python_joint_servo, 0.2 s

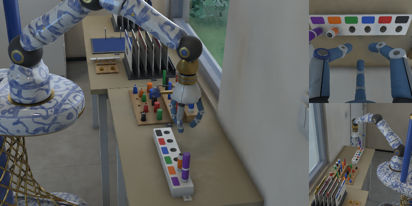R joints 3 44 -10 73 8 64 -97, 615 -91 139, 0 0 -100, 13 99 0, 38, tips 0 -27 147, 24 13 147, -23 13 146. Torso joints 509. Base. Camera 758 -1244 867, -18 85 -49, 98 22 3
arm.servo_j([0.057, 0.762, -0.178, 1.275, 0.137, 1.121, -1.685])
arm.gripper.move(0.038)
arm.move_thumb(0.000, -0.027, 0.147)
arm.move_index(0.024, 0.013, 0.147)
arm.move_middle(-0.023, 0.013, 0.146)
torso.move(0.509)
base.move(0.000, 0.000, 0.000)

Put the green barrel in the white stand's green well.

arm.servo_j([-0.033, 0.721, -0.165, 1.351, 0.127, 1.091, -1.591])
